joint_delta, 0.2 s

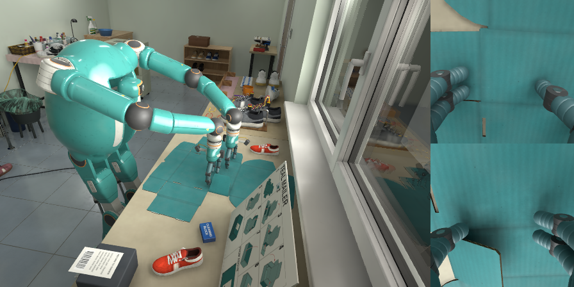R joints 82 20 -80 52 82 -74 -40, 546 -39 787, 1 -1 -100, 0 100 -1, 71, tips 0 -46 146, 12 41 145, -12 41 145. L joints 82 23 -84 41 -90 71 -54, 586 116 779, 0 1 -100, 1 -100 -1, 72, tips 0 45 145, 12 -44 146, -12 -44 147. Torso joints 483. Base. Camera 800 -933 1476, -23 84 -49, 95 30 6

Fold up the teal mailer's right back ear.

R494569500618493492551501t500503499i500502502m500502502 L506516498530497500516507t500505500i500499501m500499501 T498 B500500500
